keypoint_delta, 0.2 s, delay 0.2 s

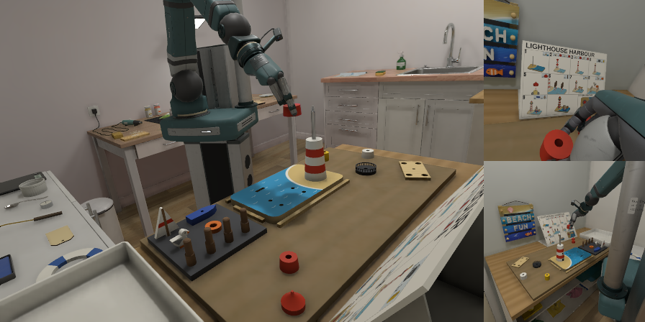R 94 127 667, 42 91 2, 4 0 -100, 20, tips 15 22 124, 15 70 125, 7 44 63. Base. Camera 1239, -4 34 94, 99 12 0

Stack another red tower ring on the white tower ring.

R554485563494499501501499532t501514497i502486497m500500500 B500500500
